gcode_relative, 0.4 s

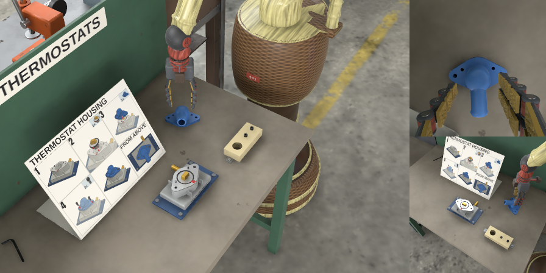R 540 -88 94, 0 -1 -100, -60 80 -1, 66. Camera 1596 789 1405, -54 -40 -74, -59 81 -1

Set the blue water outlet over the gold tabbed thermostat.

G91 G1 X0.3 Y-0.1 Z-35.6 A0.0 B0.1 C0.5 S57.1
